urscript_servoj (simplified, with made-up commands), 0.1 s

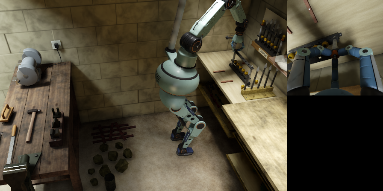R joints -23 33 96 -6 42 -13, 462 206 857, 0 0 -100, 77 64 0, 20, tips 0 -18 131, 15 8 132, -16 9 131. Torso joints 242. Base. Camera -709 -1612 1963, 16 77 -62, 98 -20 0
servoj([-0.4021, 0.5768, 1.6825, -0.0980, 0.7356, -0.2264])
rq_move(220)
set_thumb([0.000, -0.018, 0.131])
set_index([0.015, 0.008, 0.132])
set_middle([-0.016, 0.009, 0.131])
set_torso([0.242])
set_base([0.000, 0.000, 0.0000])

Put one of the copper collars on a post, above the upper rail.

rq_move(216)
set_thumb([0.000, -0.020, 0.131])
set_index([0.017, 0.009, 0.132])
set_middle([-0.018, 0.010, 0.131])
